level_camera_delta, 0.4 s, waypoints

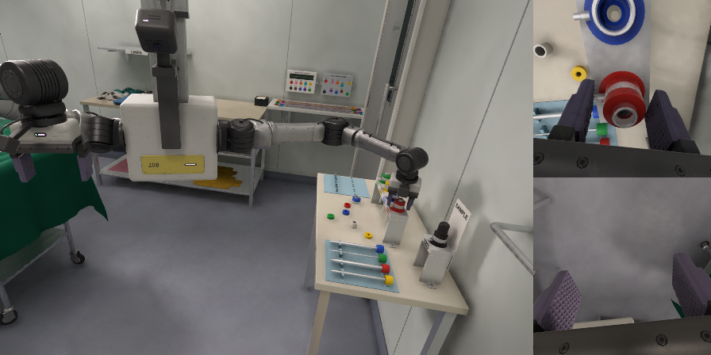R -395 280 549, 0 100 0, -98 0 -19, 94. L 506 510 936, 8 99 15, 91 -1 -41, 54. Base. Camera 1464, 3 43 90, 100 -7 0

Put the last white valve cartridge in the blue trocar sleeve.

R500500500 L481457505501500500480
